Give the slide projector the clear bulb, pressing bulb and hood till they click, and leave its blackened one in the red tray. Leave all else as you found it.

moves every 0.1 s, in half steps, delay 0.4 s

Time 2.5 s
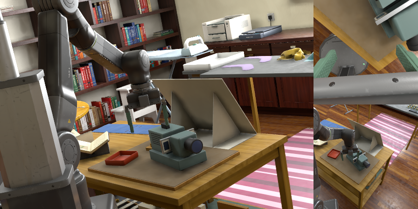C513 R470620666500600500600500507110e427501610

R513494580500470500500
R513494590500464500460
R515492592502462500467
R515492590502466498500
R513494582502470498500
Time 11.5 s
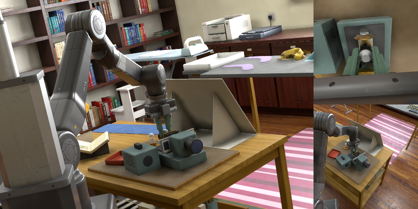C513 R480640703500600500586500552022e438524643

hold
R498488498
R498472498
R498442500
R494428501498500498500
R477436506491500492500
R453454511480500488500
R426482523472500485500
R409508532471500482500
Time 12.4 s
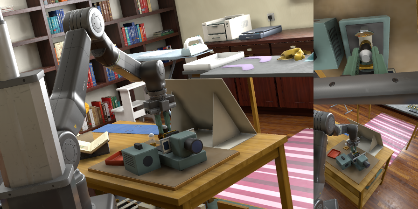C513 R480634703500600500586500552022e437522641

R402526532473500483500
R405534531473500483500
R409540530473500483500
R411546530472500485500
R413552528472500485500
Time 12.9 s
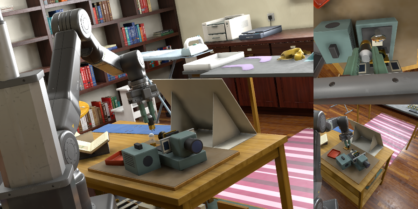C513 R465625708511598481586500552022e425523646

R420556526472500485500
R442552517476500485500
R466544508482500488500
R485524501489500494500
hold
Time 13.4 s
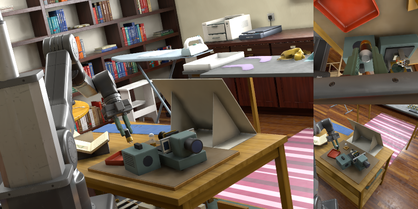C513 R440637717526586457586500552022e409542663

hold
hold
hold
hold
R500500500
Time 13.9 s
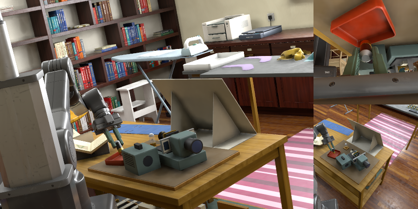C513 R431646720533576445586500552022e402559671

hold
hold
R500498498
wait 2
R504516503
R505532505
R504534503
R500522500502500500514
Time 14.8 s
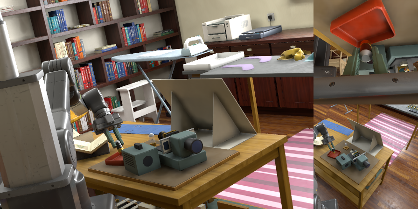C513 R431646720533577445586500552022e402559671

R498510498
R500502498
hold
R500498498
hold
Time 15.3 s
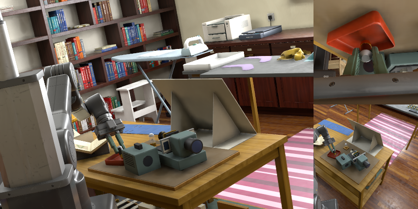C513 R432653721533577445586500552022e402564673

hold
R500482498
R500466500
R502456502509496506500
R509454506520492514507
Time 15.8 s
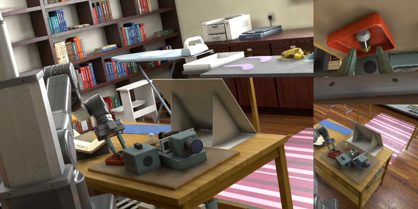C513 R432653721533577445586500552036e402564673

R530456516525490519500
R548464527526490521500
R562472536526490521500
R570476538528490522500
R572484538528490522500
